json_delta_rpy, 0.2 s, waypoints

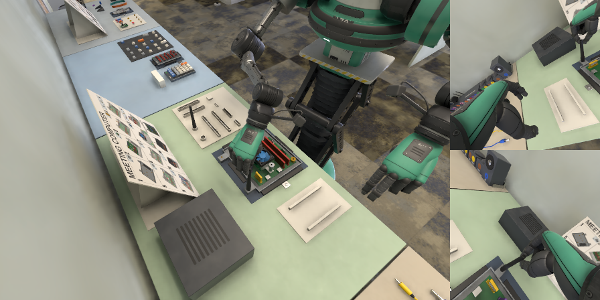R 560 51 124, 9 3 -100, 97 22 9, 0, tips 12 41 123, 17 56 125, 6 45 69, -10 42 62, -21 41 56. L 414 328 212, 0 -1 -100, -100 1 0, 68, tips 16 -5 125, 23 -88 126, 6 -89 126, -10 -40 66, -21 -39 59. Base. Camera 846 295 703, -39 -47 -79, -72 69 -5

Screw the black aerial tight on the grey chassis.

{"right": {"position": {"x": -1.7, "y": 3.4, "z": 1.5}, "rotation": {"roll": 0.2, "pitch": 0.0, "yaw": 0.1}, "grip": 0.06, "thumb": {"thumb_x": 5.5, "thumb_y": -8.0, "thumb_z": 0.9}, "index": {"index_x": -2.0, "index_y": 7.1, "index_z": 0.7}, "middle": {"middle_x": 0.0, "middle_y": -0.1, "middle_z": -0.8}, "ring": {"ring_x": -0.1, "ring_y": 0.0, "ring_z": -0.3}, "little": {"little_x": 0.5, "little_y": 0.0, "little_z": -0.5}}, "left": {"position": {"x": -0.8, "y": -0.1, "z": 0.4}, "grip": 0.72, "thumb": {"thumb_x": -0.1, "thumb_y": 0.2, "thumb_z": 0.0}, "index": {"index_x": 0.0, "index_y": -0.2, "index_z": 0.0}, "middle": {"middle_x": 0.0, "middle_y": -0.2, "middle_z": 0.0}, "ring": {"ring_x": -0.1, "ring_y": -0.1, "ring_z": -0.8}, "little": {"little_x": -0.1, "little_y": -0.1, "little_z": -0.6}}, "base": {"forward": -0.3, "left": 0.1, "turn_left": 0.1}}
